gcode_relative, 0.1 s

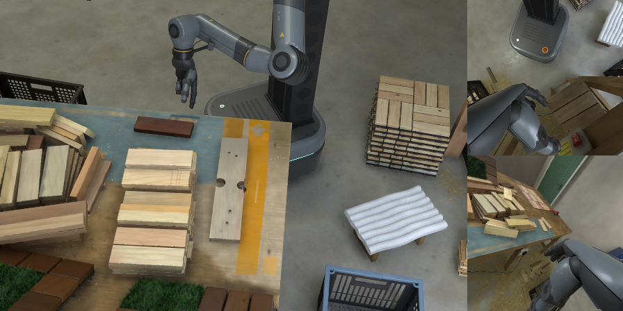R 538 52 1015, 0 0 -100, 100 0 0, 96, tips 17 -13 122, 29 106 124, 6 107 125, -18 107 121. L 399 260 714, 41 71 -57, 28 50 82, 44, tips 17 -5 124, 27 -88 125, 6 -44 75, -13 -41 66. Camera 698 1406 1853, -24 -60 -77, -93 37 0

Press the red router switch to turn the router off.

T2 G91 G1 X-3.4 Y-6.7 Z6.5 A0.0 B0.0 C0.0 S64.0
T2 M100 (thumb) 0.0 4.3 -0.9
T2 M100 (index) 0.3 -2.7 0.1
